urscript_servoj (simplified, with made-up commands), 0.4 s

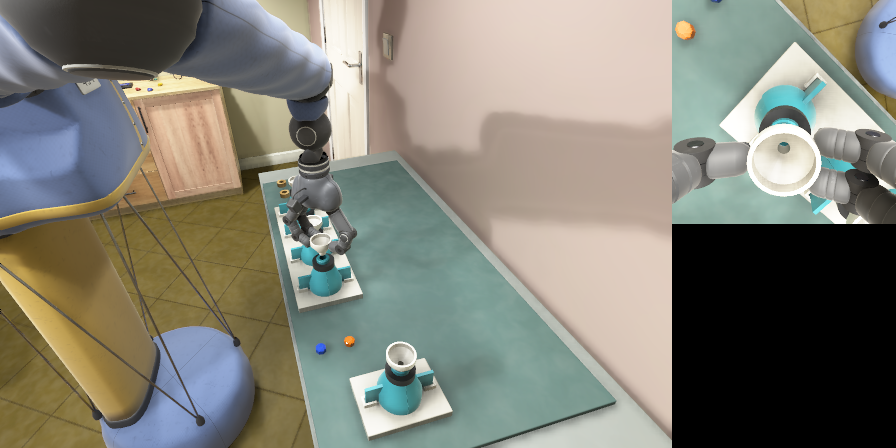R joints 109 50 -123 126 -69 -1 28, 593 -288 146, 0 -2 -100, -71 70 -2, 39, tips 0 -33 159, 15 29 160, -15 27 160. Torso joints 756. Base. Camera 551 -953 668, 9 81 -58, 99 -16 -6
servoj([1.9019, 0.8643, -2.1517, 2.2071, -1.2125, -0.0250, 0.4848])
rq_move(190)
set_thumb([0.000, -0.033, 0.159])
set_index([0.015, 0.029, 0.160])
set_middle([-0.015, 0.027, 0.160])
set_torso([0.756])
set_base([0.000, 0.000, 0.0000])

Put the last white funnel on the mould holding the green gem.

servoj([1.8689, 0.8608, -2.1556, 2.1892, -1.1962, -0.0423, 0.4711])
rq_move(215)
set_thumb([0.000, -0.030, 0.157])
set_index([0.015, 0.026, 0.159])
set_middle([-0.015, 0.023, 0.158])
set_base([0.000, 0.000, 0.0002])
